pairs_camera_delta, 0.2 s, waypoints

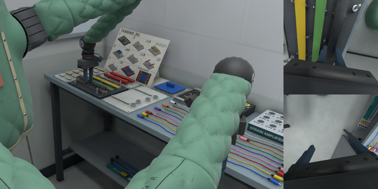R 186 153 758, -6 92 39, 19 -38 91, 110. L -300 -85 1759, -4 92 38, -69 25 -68, 24. Base. Camera 1500, 5 -92 -39

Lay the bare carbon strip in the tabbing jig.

R: position x=+0 y=-1 z=+1 | L: position x=-1 y=+12 z=+6 rotation rx=-0.4 ry=+0.1 rz=-0.4 grip=-6 | base forward=+0 left=+0 turn_left=+0.0
